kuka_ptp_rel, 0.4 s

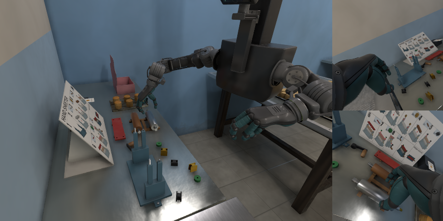R joints 45 63 -46 124 54 -95 68, 465 -277 103, -24 8 -97, 91 -32 -25, 60, tips 15 9 124, 24 84 126, 6 85 125, -10 40 67. L joints 18 67 3 121 86 -60 9, 513 292 279, 23 -35 -91, -85 38 -37, 29, tips 15 -25 124, 23 -68 125, 6 -70 124, -10 -40 65. Torso joints 330. Base. Camera 949 498 588, -54 -69 -48, -80 61 3

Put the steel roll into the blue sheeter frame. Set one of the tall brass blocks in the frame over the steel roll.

R: GRIP(60.5)
L: PTP_REL {A1 3.30, A2 -4.15, A3 -7.39, A4 -1.58, A5 2.30, A6 -0.23, A7 -18.07}
L: GRIP(34.4)
L: SET_thumb({thumb_x -0.4, thumb_y 4.3, thumb_z 0.9})
L: SET_index({index_x 0.3, index_y -3.6, index_z 0.6})
L: SET_middle({middle_x 1.0, middle_y -2.3, middle_z 0.6})
L: SET_ring({ring_x 0.0, ring_y 0.0, ring_z 1.2})
